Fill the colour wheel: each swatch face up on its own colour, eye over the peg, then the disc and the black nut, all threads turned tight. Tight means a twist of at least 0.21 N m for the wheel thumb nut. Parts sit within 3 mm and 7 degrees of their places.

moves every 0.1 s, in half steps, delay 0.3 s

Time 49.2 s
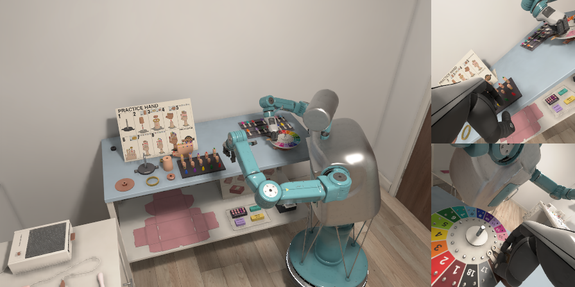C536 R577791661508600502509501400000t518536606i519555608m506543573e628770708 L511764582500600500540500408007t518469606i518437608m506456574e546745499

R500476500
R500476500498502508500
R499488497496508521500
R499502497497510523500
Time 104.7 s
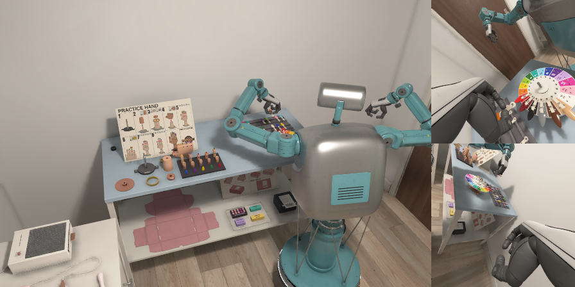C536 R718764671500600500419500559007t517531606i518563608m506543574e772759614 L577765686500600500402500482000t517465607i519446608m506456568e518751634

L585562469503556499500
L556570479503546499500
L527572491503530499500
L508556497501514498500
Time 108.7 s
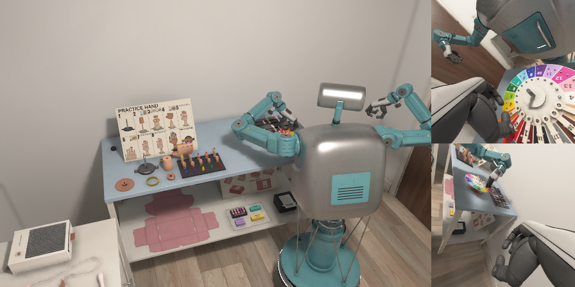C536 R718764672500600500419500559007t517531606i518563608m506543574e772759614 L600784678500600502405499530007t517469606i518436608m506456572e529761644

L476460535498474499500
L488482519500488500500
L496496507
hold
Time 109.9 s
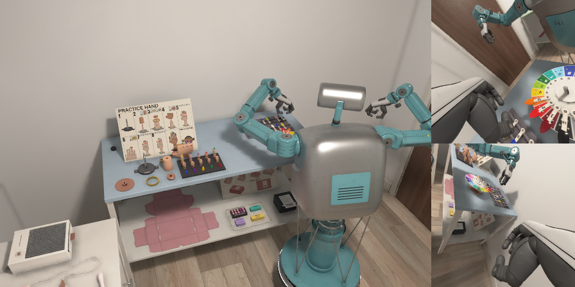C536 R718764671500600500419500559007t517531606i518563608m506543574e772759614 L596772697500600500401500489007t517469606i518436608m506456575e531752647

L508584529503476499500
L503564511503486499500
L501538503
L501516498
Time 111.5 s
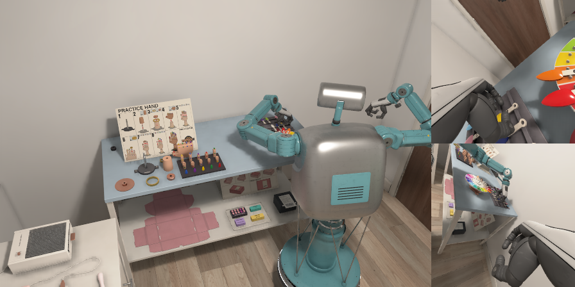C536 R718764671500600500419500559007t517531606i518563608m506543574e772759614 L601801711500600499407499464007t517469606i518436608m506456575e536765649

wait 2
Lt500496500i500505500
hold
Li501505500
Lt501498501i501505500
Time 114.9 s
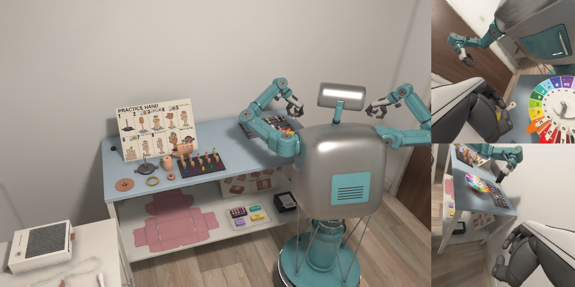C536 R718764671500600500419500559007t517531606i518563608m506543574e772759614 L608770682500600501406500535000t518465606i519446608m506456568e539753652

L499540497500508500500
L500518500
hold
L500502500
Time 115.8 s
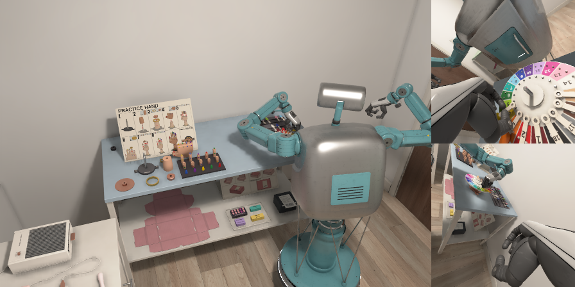C536 R718764671500600500419500559007t517531606i518563608m506543574e772759614 L606789674502600501423500563000t518465606i519446608m506456568e537764650

hold
L498500504
L495502506
L495504506502498501500
L498504504
L503506499
L504508497
L503510499
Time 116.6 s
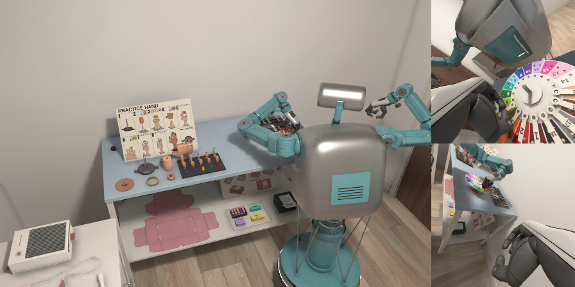C536 R718764671500600500419500559007t517531606i518563608m506543574e772759614 L605790675501600502422500563000t518465606i519446608m506456568e537765650

L500508500
L500506500
hold
hold
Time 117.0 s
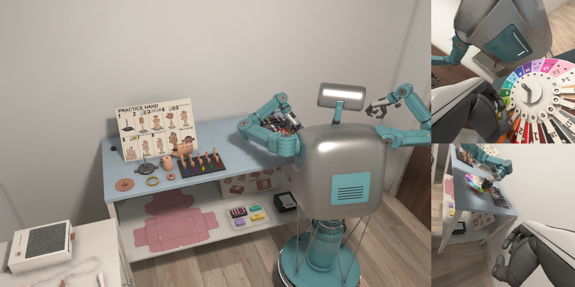C536 R718764671500600500419500559007t517531606i518563608m506543574e772759614 L605791674501600502422500563000t518465606i519446608m506456568e537765649

L500500500t500498500
L500498500t500499500i500501500
Lt500501500i500499500
L500496500t500502500i500498500
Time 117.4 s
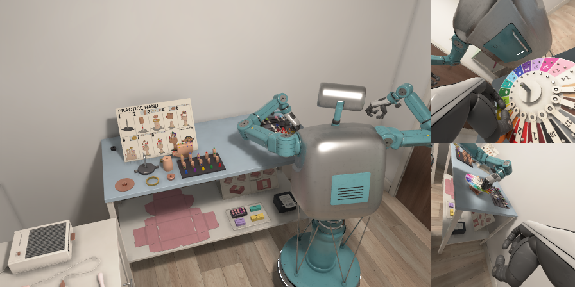C536 R718764671500600500419500559007t517531606i518563608m506543574e772759614 L605792674501600502422500563000t518465606i519446608m506456568e537766649

Lt500503500i500497500
L500496500t500506500i499491500m500500502
Lt500504500
L500494500t500501500m500500502
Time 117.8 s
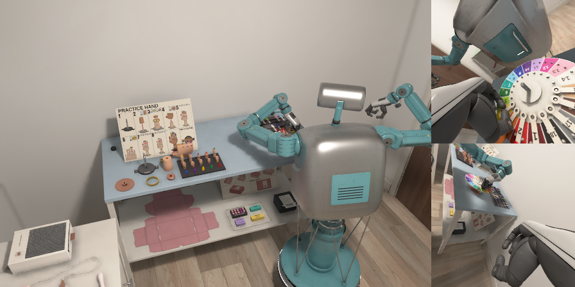C536 R718764671500600500419500559007t517531606i518563608m506543574e772759614 L605791674501600502422500563000t518466607i519446608m506456568e537765649

L500482500m500500504
L499462502500498500500
L497432505500484500500
L492410516500466500500
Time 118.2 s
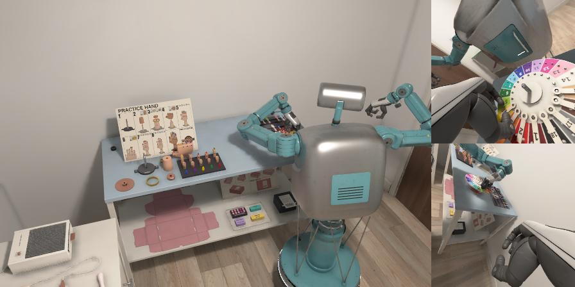C536 R718764671500600500419500559007t517531606i518563608m506543574e772759614 L605790674501600502422500563008t518470607i518437608m506456570e537765649

L480414544497446501500m500500501e482446495
L465430572496430500500e480450490
L453450597498428499500e486460493
L448464606500434500500e496468498
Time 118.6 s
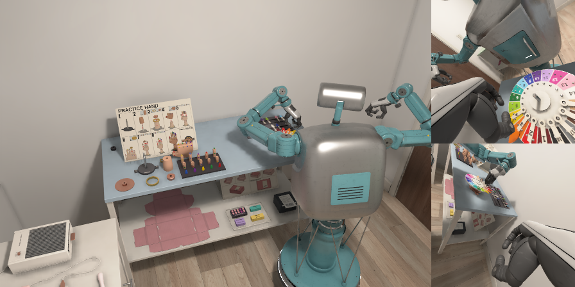C536 R718764671500600500419500559007t517531606i518563608m506543574e772759614 L605777676501600503415499553007t518469607i518437608m506456574e536759650

L456480590500452500500
L470490563500470500500
L485498533502484501500
hold
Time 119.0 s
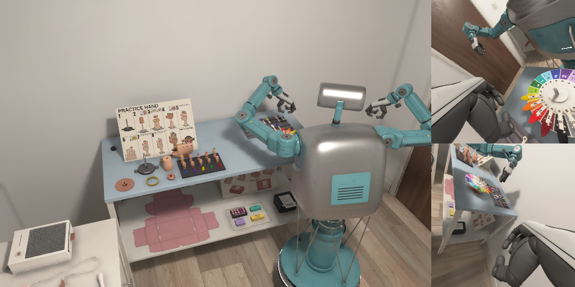C536 R718764671500600500419500559007t517531606i518563608m506543574e772759614 L596765695500600500400500506007t518469607i518437608m506456574e534750649

L500500500
hold
L498502504
L491512518500498500500
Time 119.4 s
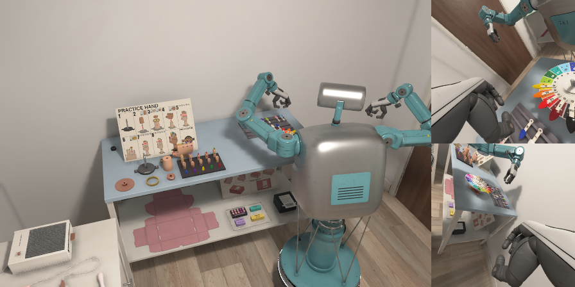C536 R718764672500600500419500559007t517531606i518563608m506543574e772759614 L592764703500600500400500491007t518469607i518437608m506456574e535748650

L482528536500494500500
L468548562500488500500
L458566582500482500500
L454582585500478500500
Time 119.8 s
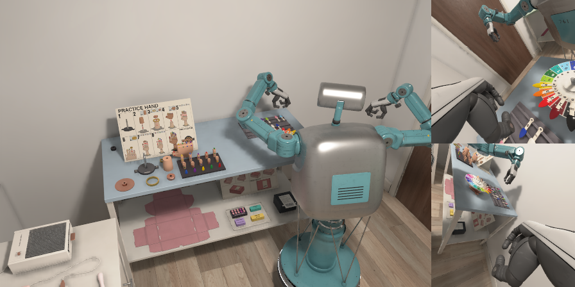C536 R718764671500600500419500559007t517531606i518563608m506543574e772759614 L591765705500600500400500490007t518469607i518437608m506456574e536748650

L458588577500476500500
L470594559502478501500
L481590537502480501500e506532501
L491568518
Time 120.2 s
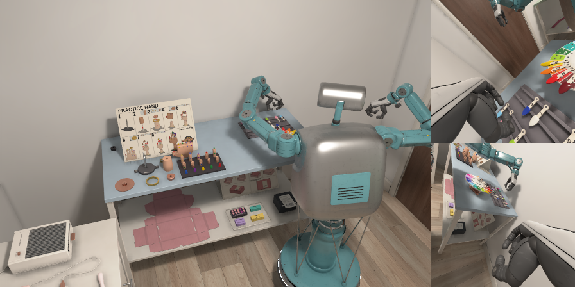C536 R718764672500600500419500559007t517531606i518563608m506543574e772759614 L583778720501600500402501478007t518469607i518437608m506456574e541751654

L497540505502496501500
L500518500
hold
hold
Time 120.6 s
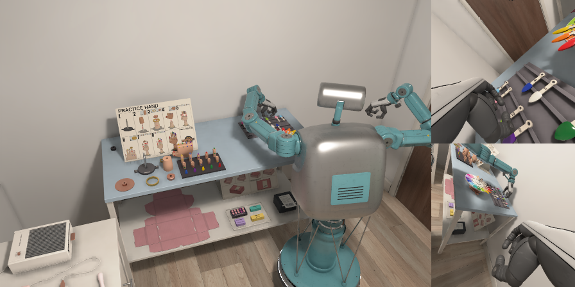C536 R718764672500600500419500559007t517531606i518563608m506543574e772759614 L578796729501600499406500466007t518469607i518437608m506456574e544757655

hold
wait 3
L502500496499498502500
L504502493499496502500
L503510495500496500500
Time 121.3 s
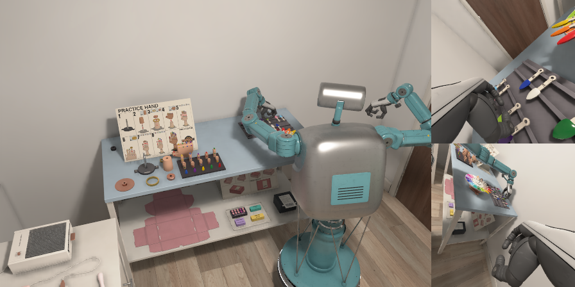C536 R718764671500600500419500559007t517531606i518563608m506543574e772759614 L578798729500600500406500466007t518469607i518437608m506456574e543759654

L501520498
L500522500
L500518500
hold
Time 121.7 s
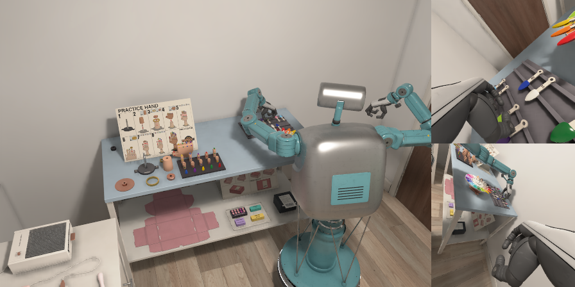C536 R718764671500600500419500559007t517531606i518563608m506543574e772759614 L579799728500600500407500464007t518469607i518437608m506456574e542760653

L500502500
hold
hold
Lt500495500i500506500
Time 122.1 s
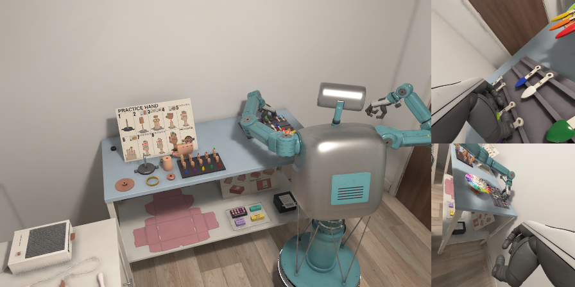C536 R718764671500600500419500559007t517531606i518563608m506543574e772759614 L579802728500600500407500463007t518469607i518437608m506456574e542762653

hold
Li501506500
Li501506500
Lt500499500i501506500
Lt500499500i501505499
Lt500502499i500501499
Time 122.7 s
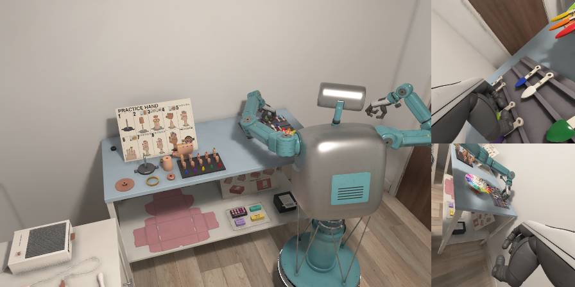C536 R718764671500600500419500559007t517531606i518563608m506543574e772759614 L579802728500600500407500463001t518465607i518442608m506456574e542762653

Lt500499498i500502498m500500498
L500492500m500500497
L500476500i500502499m500500497
L501448494500504500500m500500497
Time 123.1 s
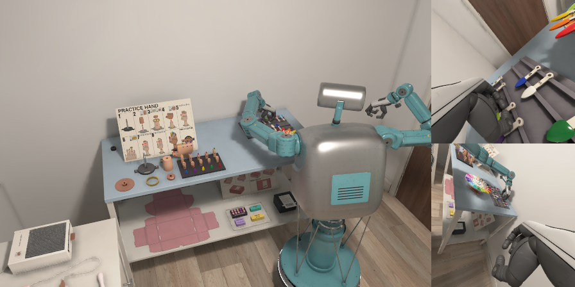C536 R718764671500600500419500559007t517531606i518563608m506543574e772759614 L579802728500600500407500463000t517465607i519447609m506456574e542762653

L497418483500514500500m500500497
L494400463500526500500
L491398439500532500500e472454488
L486406421498532499500e458462476
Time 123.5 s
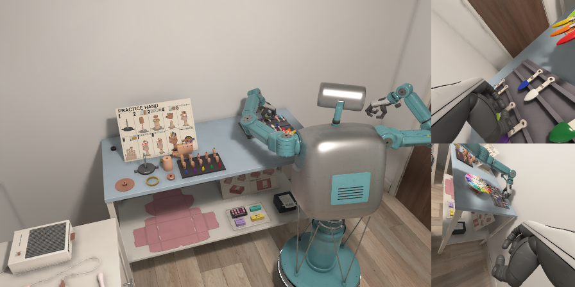C536 R718764672500600500419500559007t517531606i518563608m506543574e772759614 L579797727500600500406500465000t517465606i519446608m507456571e542759653

L486414410497528501500
L486430417497524501500
L491448435498516499500
L494472459498510499500
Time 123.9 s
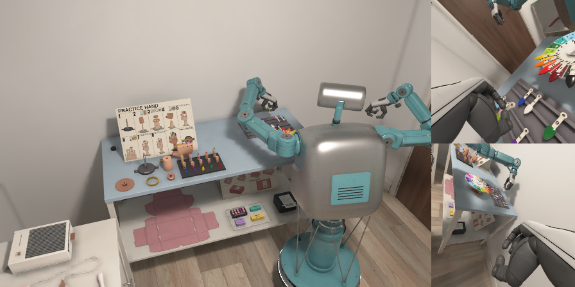C536 R718764671500600500419500559007t517531606i518563608m506543574e772759614 L577776716500600501401500485000t517465606i519446608m507456569e536750651

L497488483
L499498497
L500500500498500499500
hold
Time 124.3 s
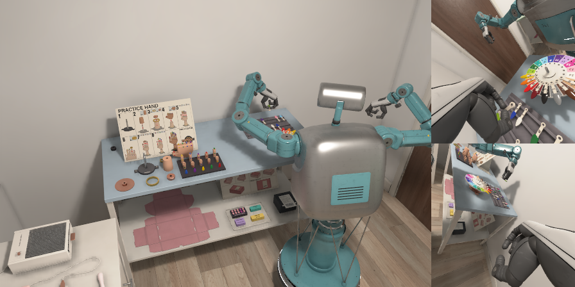C536 R718764671500600500419500559007t517531606i518563608m506543574e772759614 L575764702499600501400499497000t517465606i519446608m507456569e529748646

L508502493500504500500
L522508480500510500500
L541514460500522500500
L562520440501536498500
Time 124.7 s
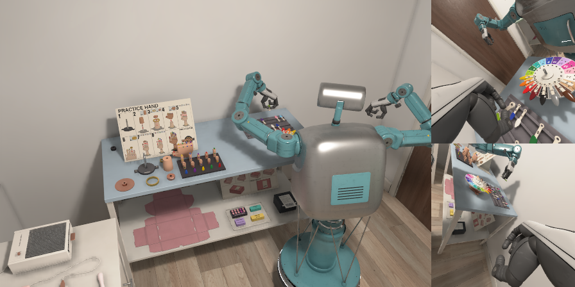C536 R718764671500600500419500559007t517531606i518563608m506543574e772759614 L575764701500600500400500498000t517465606i519446608m507456569e529748646

L577526425501548498500e505522503
L582530418501556498500
L581532420501562498500
L577534425501568498500
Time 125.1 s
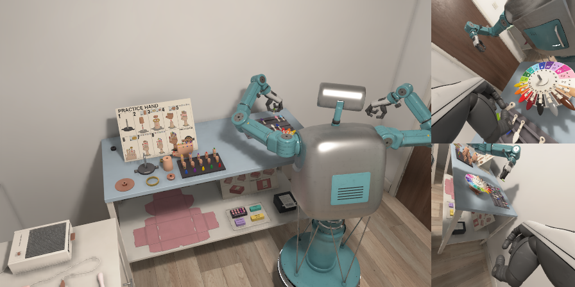C536 R718764671500600500419500559007t517531606i518563608m506543574e772759614 L583767693500600501401500514000t517465606i519446608m507456569e529751646

L565536434501572498500
L551536448502572496500e546510528
L535544466500560496500e533502519
L518554482499540497500e518512509
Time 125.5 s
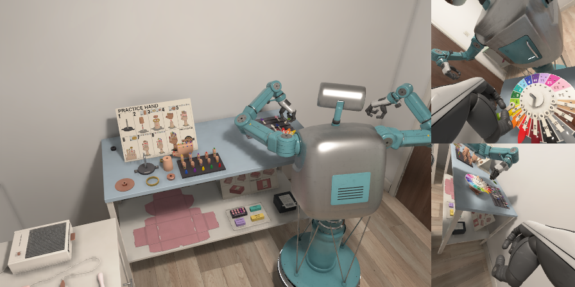C536 R718764671500600500419500559007t517531606i518563608m506543574e772759614 L600773676501600502417500555000t517465606i519446608m507456569e535756649

L505556494498522499500
L501540498
L500522500
hold
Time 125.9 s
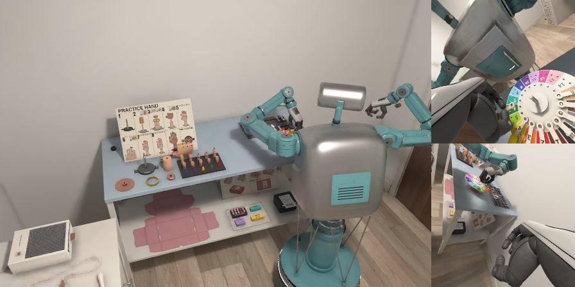C536 R718764671500600500419500559007t517531606i518563608m506543574e772759614 L608783668504600502447501585000t517465606i519446608m507456569e542759654

hold
hold
hold
hold
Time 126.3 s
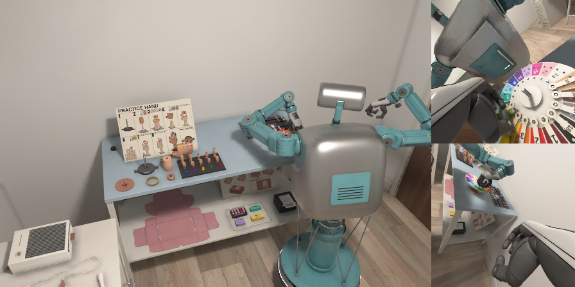C536 R718764671500600500419500559007t517531606i518563608m506543574e772759614 L608789668504600501451501587000t517465606i519446608m507456569e542762653

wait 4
L502502505503500499500
L502506510505500498500
L500506509
L500504504
L502506501
L504510497
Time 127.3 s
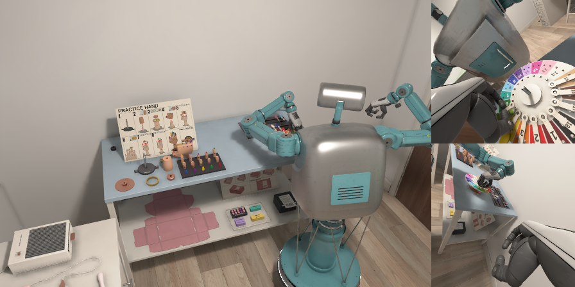C536 R718764671500600500419500559007t517531606i518563608m506543574e772759614 L608789669505600503450500587000t517465606i519446608m507456569e542762653

L503510499
L500508500
L500506500
hold
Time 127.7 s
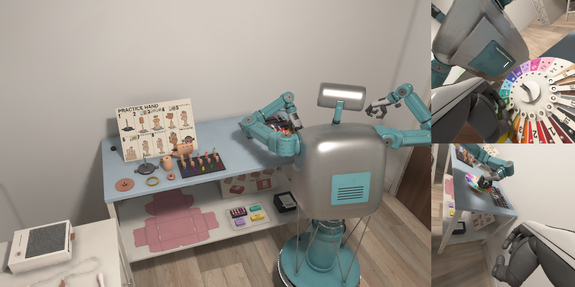C536 R718764671500600500419500559007t517531606i518563608m506543574e772759614 L608791670505600504450499587000t517465606i519446608m507456569e542763653

hold
Lt500499500
L500500500i500501500
L500498500t500501500i500499500
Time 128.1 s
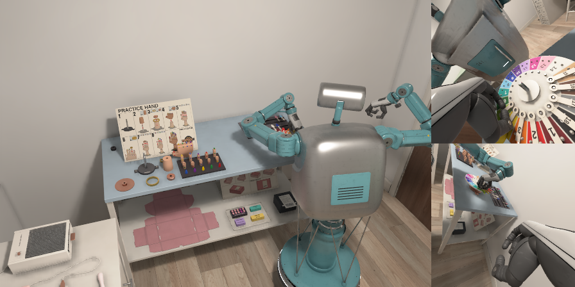C536 R718764671500600500419500559007t517531606i518563608m506543574e772759614 L609792670505600504450499587000t518465606i519446608m507456569e542763653

Li500498500
L500496500t500503500i500497500
L500496500t500506501i499492500m500500502
L500496500t500504501i499492500m500501503
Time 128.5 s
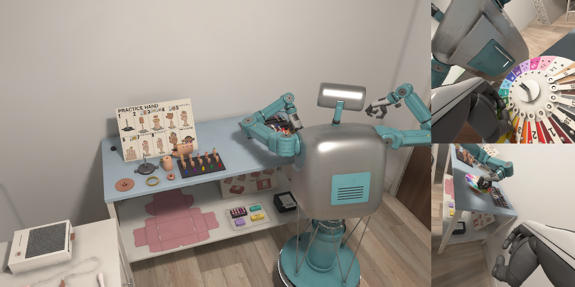C536 R718764671500600500419500559007t517531606i518563608m506543574e772759614 L608792670505600503450499587000t518465606i519446608m507456569e542763653

L500494500t500501500m500501503
L500482500m500500503
L502468501500498500500
L503448499502488501500m500499502
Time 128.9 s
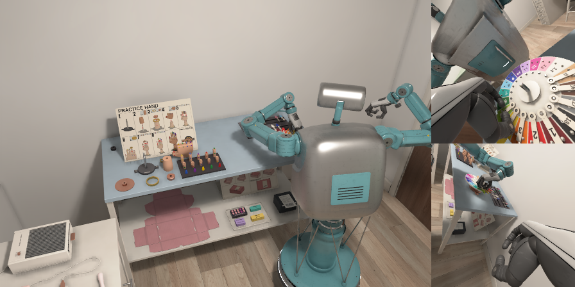C536 R718764671500600500419500559007t517531606i518563608m506543574e772759614 L608791670505600504450499587007t517470607i518439608m507456570e542763653

L505436498499472502500
L512446495497450501500e476468490
L519462494497432501500e466474483
L527470491497426501500e465478480
